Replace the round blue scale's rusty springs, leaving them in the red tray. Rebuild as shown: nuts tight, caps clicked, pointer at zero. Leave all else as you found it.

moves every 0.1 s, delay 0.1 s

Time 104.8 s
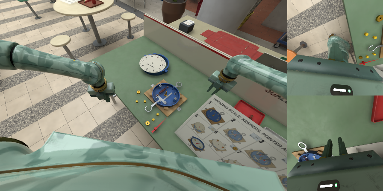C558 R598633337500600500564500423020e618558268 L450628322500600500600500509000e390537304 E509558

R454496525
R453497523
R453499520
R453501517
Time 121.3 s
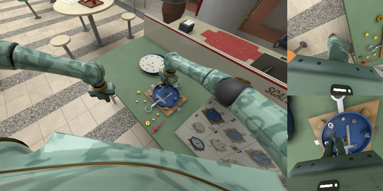C558 R535644354500600500564500423014e568568293 L450628322500600500600500509000e391537304 E509558

hold
hold
hold
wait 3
R496505497502500496500
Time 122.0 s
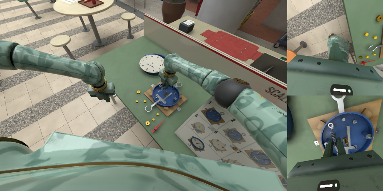C558 R535645354500600500564500423014e568568293 L450628322500600500600500509000e390537304 E509558

R493510494504500493500e496502500
R493511494503500495500e496502500
R498508497e496502499
R500508499500500500500
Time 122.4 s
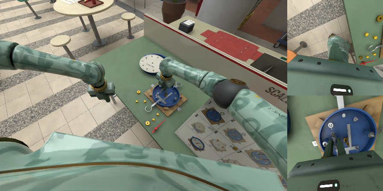C558 R534648353507600504564499423014e566569293 L450628322500600500600500509000e390537304 E509558

R500507499
R499506499499500501500
R500505500498500503500
R500506500497500504500
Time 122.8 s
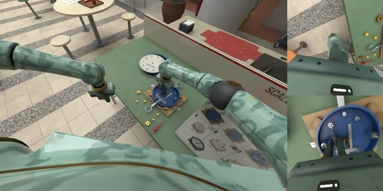C558 R533651353506600503564499423014e564570292 L450628322500600500600500509000e390537304 E509558

R500506500497500504500
R500504499
hold
hold
